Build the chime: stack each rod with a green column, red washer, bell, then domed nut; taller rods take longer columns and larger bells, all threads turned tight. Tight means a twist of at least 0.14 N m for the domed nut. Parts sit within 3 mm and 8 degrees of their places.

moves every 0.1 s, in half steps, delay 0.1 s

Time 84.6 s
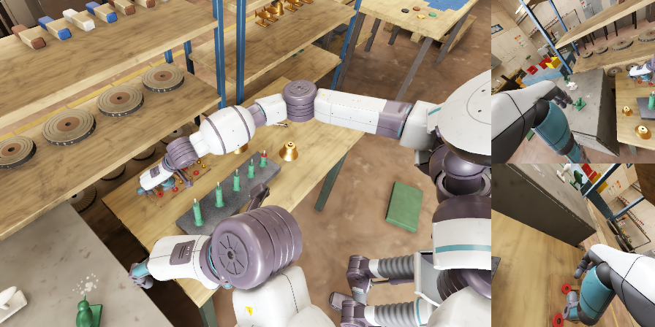C551 R424742415493596525404500472019t525531634i525585636m508555593e554669459 L477642297500600500599500490119t521514652i530370654m506370654e541646202

R502506500
R500514500
R500524500498500500500
R500528500
R500522500
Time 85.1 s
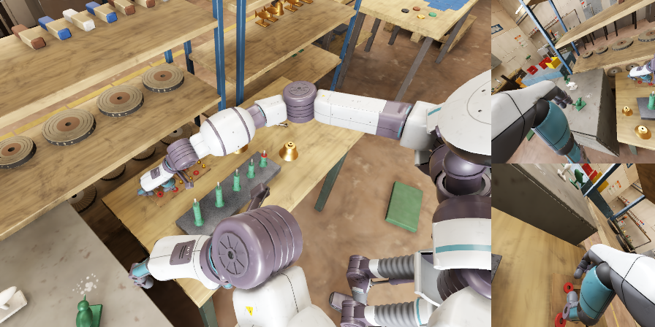C551 R425744415493597525404500472019t525531634i525585636m508555593e554670458 L478642297500600500599500490119t521514652i530370654m506370654e541646202

R500514500
R500506500
hold
hold
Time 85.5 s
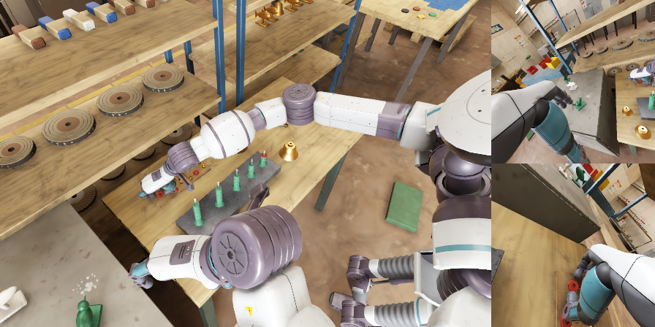C551 R425748415493597524404500472019t525531634i525585636m508555593e554672458 L477642297500600500599500490119t521514652i530370654m506370654e541646202

hold
Rt499502500i500498500
Rt500505500i501495500
Ri501495500
Ri501495500
Rt500502500i501495500
